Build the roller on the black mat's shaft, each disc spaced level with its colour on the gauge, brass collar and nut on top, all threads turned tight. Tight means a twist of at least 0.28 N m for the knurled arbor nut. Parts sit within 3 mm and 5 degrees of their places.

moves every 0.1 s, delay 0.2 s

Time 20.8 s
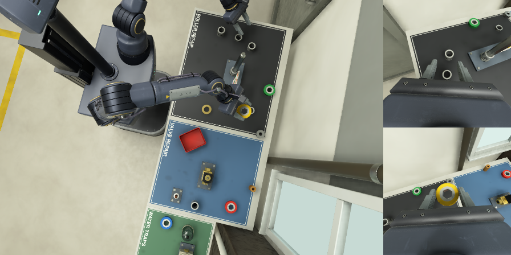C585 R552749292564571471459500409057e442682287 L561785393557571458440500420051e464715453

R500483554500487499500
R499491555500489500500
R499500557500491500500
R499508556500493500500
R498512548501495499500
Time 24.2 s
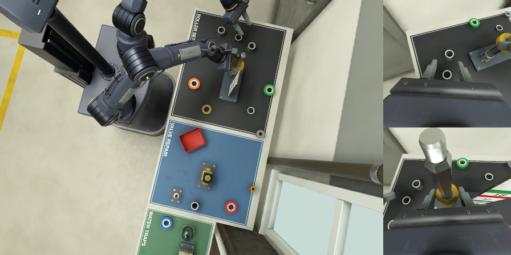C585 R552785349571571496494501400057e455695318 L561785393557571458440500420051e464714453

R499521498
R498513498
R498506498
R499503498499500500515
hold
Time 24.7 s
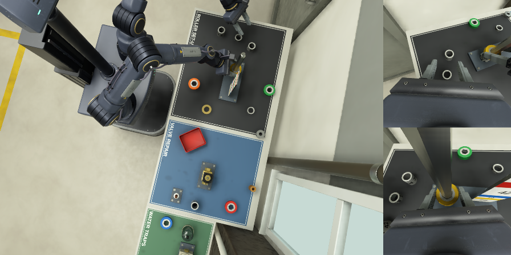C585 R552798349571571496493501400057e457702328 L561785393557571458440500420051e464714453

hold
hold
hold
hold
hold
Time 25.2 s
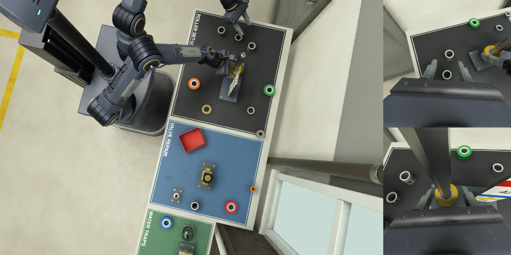C585 R552798348570571495493500400072e458703329 L561785393557571458440500420051e464714453

hold
hold
hold
R499499500
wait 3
R491498500
R482496501501500500500e489492502
R469494500501500501500
R462494496500499502484
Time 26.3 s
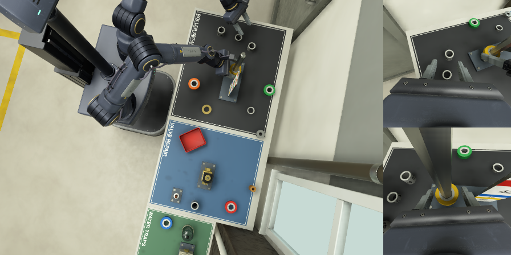C585 R551798349570571495493500400072e457702330 L561785393557571458440500420051e464714453

R467495485500497505500
R475498473501495510500
R482501459500493513500
R486501451500491514500
R490500448500490512500
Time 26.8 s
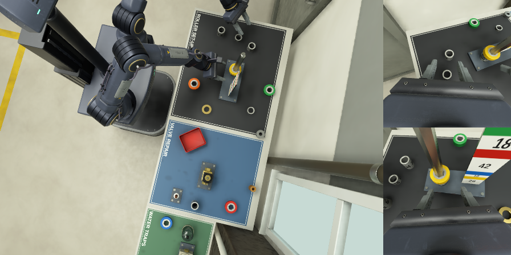C585 R535796343565576499498501400061e449692322 L561785393557571458440500420051e464715453

R494499446499490509500
R501499448499489504500
R509498449501489499500
R517497451502490494500
R524497455503490489500
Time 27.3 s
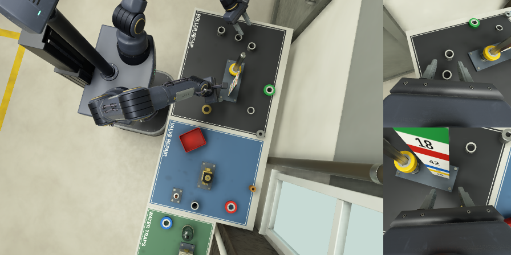C585 R531796316549587508516500401056e454690282 L561785393557571458440500420051e464715453

R533500465503491487500
R540505476504492487500
R545510491503494490500
R546514501502495493500
R542514510501496496500
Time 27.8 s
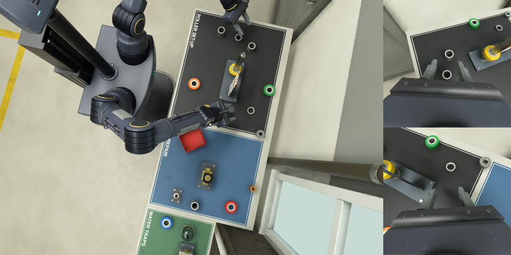C585 R547796295562576523533501406056e457700258 L561785393557571458440500420051e464715453

R533513511
R522509510500499499500
R513505507
R507503504
hold
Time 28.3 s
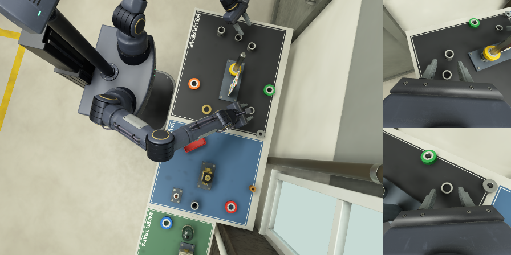C585 R567803299565571528539500408056e470718254 L561785393557571458440500420051e464715453

hold
R499499500
hold
hold
R502503500
R504508502500499500500e506514496
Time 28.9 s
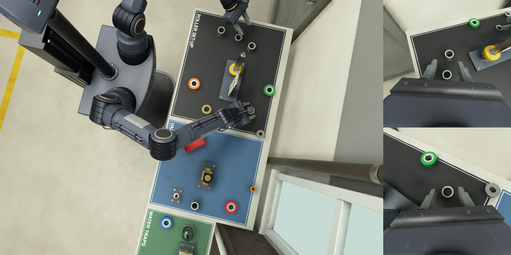C585 R569804300565571528539500408056e472719255 L561785393557571458440500420051e464715453

R505511502
R505511502
R503509502
R501506501
hold
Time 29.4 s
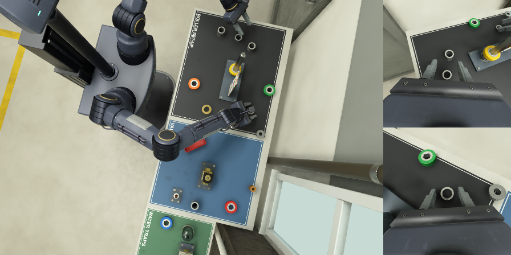C585 R572808301565571528540500408056e475725255 L561785393557571458440500420051e464715453

R499500500
R499499500500500500473
R499500500
hold
hold
hold
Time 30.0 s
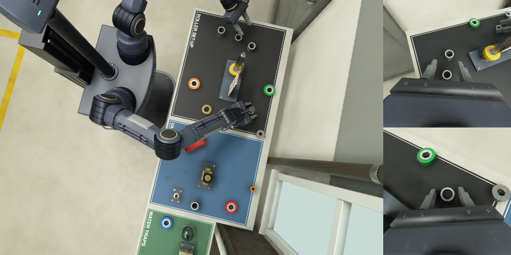C585 R573810301565571528540500408056e476726256 L561785393557571458440500420051e464715453

hold
hold
hold
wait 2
R499492499500501500500
R499482499500502500500
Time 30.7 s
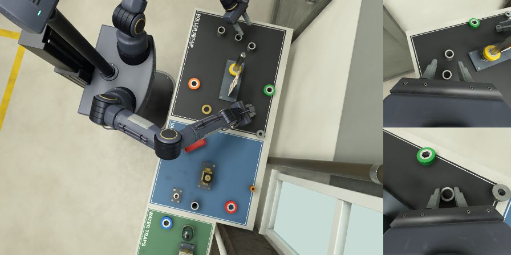C585 R573810301565571528540500408035e476726256 L561785393557571458440500420051e464715453

R499468499500504500500
R499456499500505500500
R499449499500506500500
R500446498500507500500
R500447498500507500500
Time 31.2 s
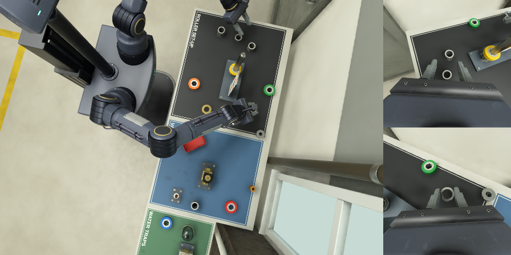C585 R573795301566571524534500406035e472717258 L561785393557571458440500420051e464715453

R500446498500507500500
R499445499500507500500e487483505
R498446500500507499500e488485506
R497448503500507499500e489483511
R495450510500507500500
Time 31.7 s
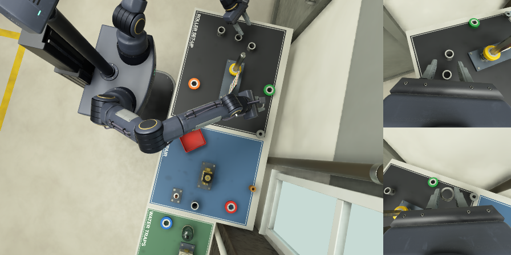C585 R573766300569571515521500402035e464704261 L561785393557571458440500420051e464715453

R491454519500508500500
R487460528500509500500
R483470536500509499500
R481481541500509499500
R479489546500508500500
